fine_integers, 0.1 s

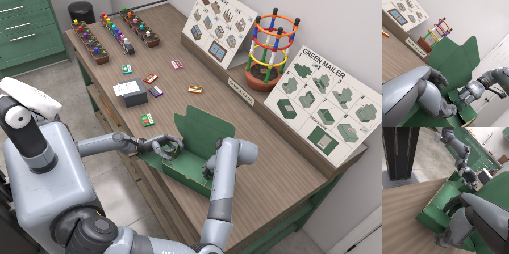R 542 -97 856, 9 -14 -99, -46 87 -17, 56, tips 17 11 123, 27 84 124, 6 83 125, -13 40 67. L 454 79 878, 29 -96 -2, -95 -28 -14, 49, tips 20 -15 124, 27 -81 125, 6 -80 124, -13 -41 65. Base. Camera 144 -531 1819, 35 56 -75, 86 -51 2
54248,-9707,85642,-7352,29929,-2458,5621,1671,1084,12349,2693,8368,12420,560,8342,12452,-1310,4021,6685,45449,7912,87843,13844,-11876,15097,4893,1968,-1504,12386,2662,-8059,12470,560,-8036,12427,-1319,-4080,6505,0,0,0

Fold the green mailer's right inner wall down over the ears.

54952,-10440,84938,-6878,29096,-1802,4832,1671,1584,12349,2593,7768,12420,560,8327,12469,-1312,4020,6694,45608,7875,87104,13861,-11693,15015,5136,1737,-1292,12366,2650,-8036,12472,560,-8154,12428,-1321,-4079,6516,0,0,3
